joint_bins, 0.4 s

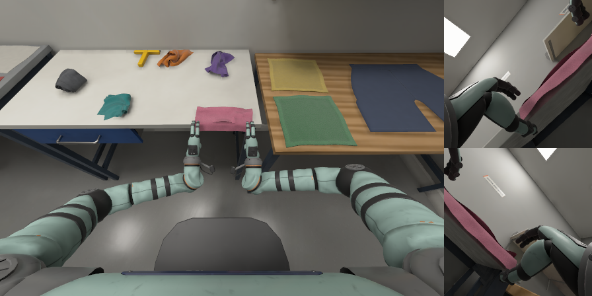R joints 50 36 -90 95 -31 -116 156, 516 -105 816, 97 0 -26, 26 0 97, 62, tips 12 2 105, 18 77 106, 3 77 105. L joints 36 32 -71 92 -54 -94 143, 524 100 812, 97 0 -26, -26 0 -97, 62, tips 12 -2 105, 18 -76 106, 3 -76 105. Torso joints 202. Base. Head 0 50. Camera 158 0 1306, 50 0 -87, 0 -100 0

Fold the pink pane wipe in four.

135 126 128 117 131 135 132 196 128 128 128 128 128 128 128 128 128 133 126 130 120 129 132 131 196 128 128 128 128 128 128 128 128 128 128 128 128 128 128 128
